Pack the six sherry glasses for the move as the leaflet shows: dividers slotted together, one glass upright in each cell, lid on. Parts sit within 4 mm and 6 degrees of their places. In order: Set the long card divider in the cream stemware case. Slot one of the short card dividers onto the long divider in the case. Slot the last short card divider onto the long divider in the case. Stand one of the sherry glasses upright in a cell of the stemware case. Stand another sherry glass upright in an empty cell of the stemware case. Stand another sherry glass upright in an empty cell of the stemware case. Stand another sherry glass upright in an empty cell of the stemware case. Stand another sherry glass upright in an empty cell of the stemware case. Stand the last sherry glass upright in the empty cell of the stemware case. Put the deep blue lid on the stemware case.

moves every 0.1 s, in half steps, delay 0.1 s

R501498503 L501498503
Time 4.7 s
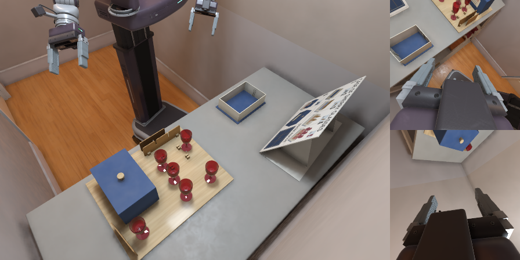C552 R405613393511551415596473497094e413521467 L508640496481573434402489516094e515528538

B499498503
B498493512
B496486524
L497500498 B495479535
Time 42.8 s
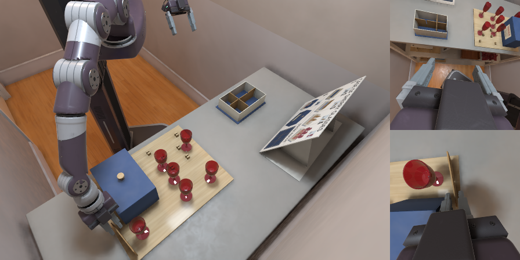C552 R438699300528593475431501427019e426597365 L489640496530573439417489445094e467528533

R502502500
hold
hold
hold
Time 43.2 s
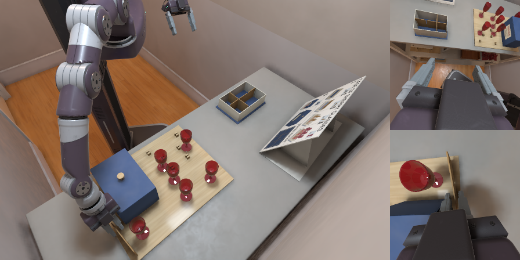C552 R438701300528593475431501427019e426599365 L489640496530573439417489445094e467528533

R500498502500500500481
hold
hold
hold
hold
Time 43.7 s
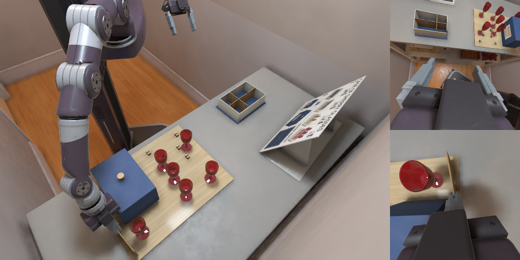C552 R438701300528593475431501427002e426599365 L489640496530573439417489445094e467528533

hold
R499476502
R499454502
R500438500
R500430502
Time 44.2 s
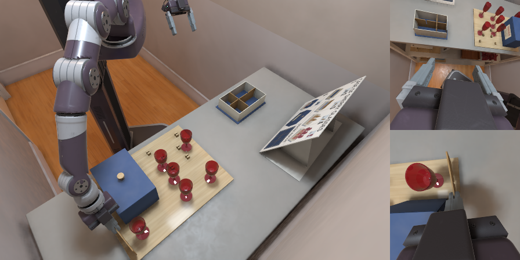C552 R438695300527593474431500428002e426591365 L489640496530573439417489445094e467528533

R500424502
R500418502
R505414505502502500500
R512410507
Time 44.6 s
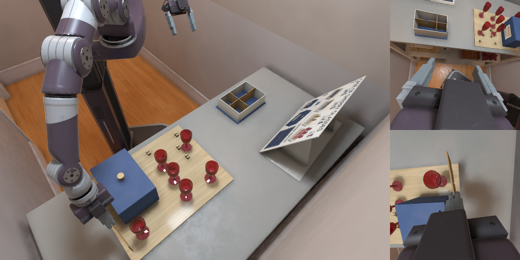C552 R438678300527593474431500428002e426575367 L489640496530573439417489445094e467528533

R531416517502504501500
R554426526505508503500
R575454537505512505500
R592484545507512504500
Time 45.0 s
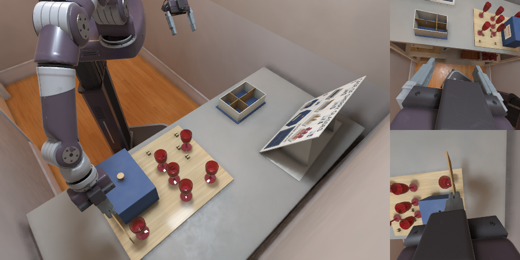C552 R446662304524593474427500432002e434560371 L489640496530573439417489445094e467528533

R597502548507510504500
R595510550505508505500
R594512553505506503500
R592510555505504503500
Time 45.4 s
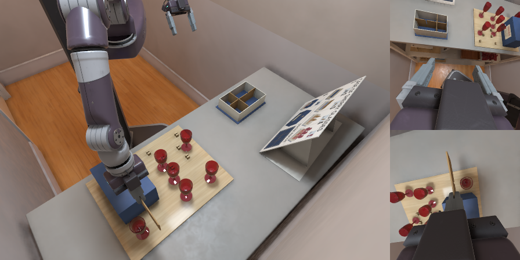C552 R467663314518595476422500438002e448556374 L489640496530573439417489445094e467528533

R588508556504502501500
R587508559504500501500
R586510563505500503500
R586510565
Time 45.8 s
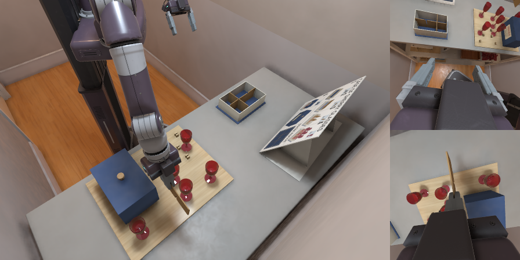C552 R487665326516596479421500439002e462555379 L489640496530573439417489445094e467528533

R582508566502498501500
R581508568502496501500
R578506573502496500500
R577506576503494497500
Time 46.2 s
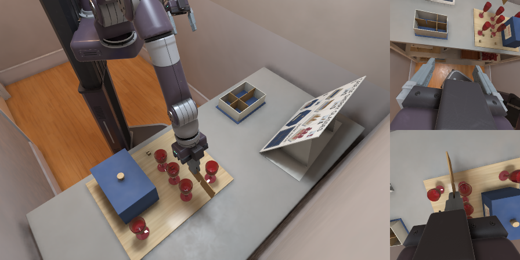C552 R505668340514597481422499437002e474556387 L489640496530573439417489445094e467528533

R573506579503494497500
R570506581503494497500
R568506582501494498500
R565508585500494500500
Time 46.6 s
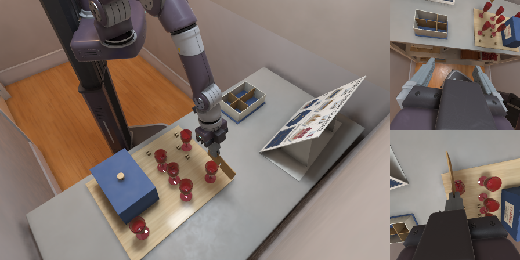C552 R521670357516597483425500434002e484556396 L489640496530573439417489445094e466528533

R559508588500494500500
R558506591500494498500
R554504592500494498500
R550506595500494498500
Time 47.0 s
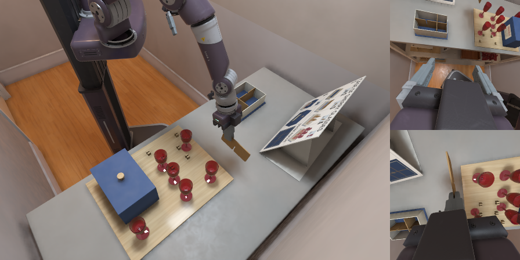C552 R535672376516597482428499431002e492558408 L489640496530573439417489445094e466528533

R549506595500494498500
R543506598500494498500
R539506599500496498500
R535508600499496496500
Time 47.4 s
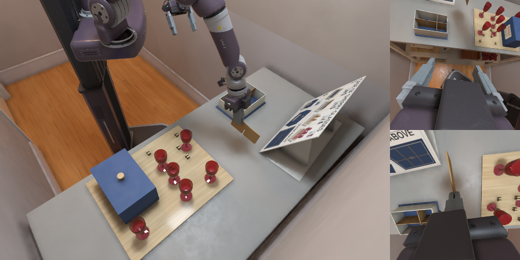C552 R545674397517597482431499428002e498561422 L489640496530573439417489445094e466528532

R532508601499496496500
R530508604499498496500
R526508605497498497500
R524508603497500495500
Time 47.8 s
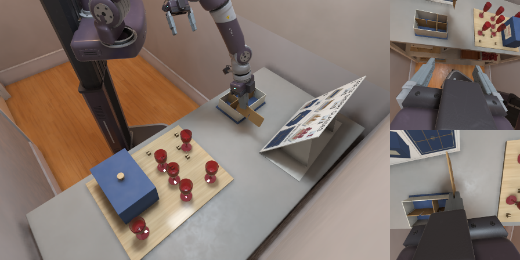C552 R552676416519596481432499427002e500564433 L489640496530573439417489445094e466528532

R520510604497502495500
R517510603497502495500
R516510603497504495500
R513510602497506495500
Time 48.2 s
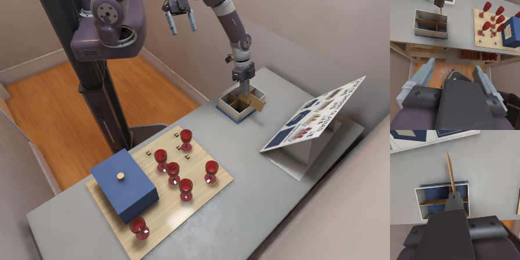C552 R558679441523594476431498428002e500571452 L489640497530573439417489445094e466528532

R509512595497508495500
R507512585499508494500
R505506563499506496500
R501504537500504498500
